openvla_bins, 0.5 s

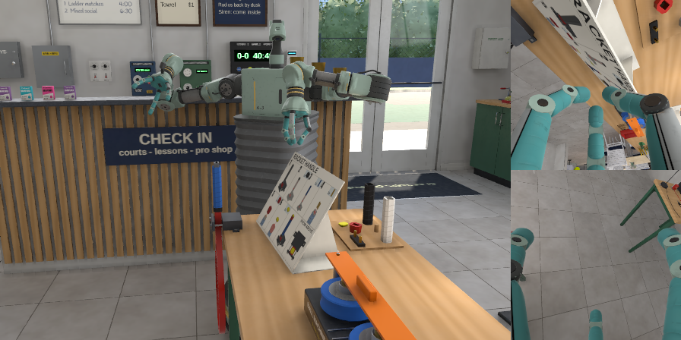R -429 -293 1779, -26 76 -59, -92 -2 38, 142, tips 0 -82 147, 71 41 147, -71 41 147. L 135 -101 1484, -3 99 -12, 98 5 20, 17, tips 0 17 146, 14 -8 146, -14 -8 146. Base. Camera 598, -1 -97 -25

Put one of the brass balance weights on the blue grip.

128 128 128 128 128 128 255 128 128 128 128 128 128 128 128 128 204 177 103 142 124 123 33 128 128 128 128 128 128 128 128 128 128 128 128
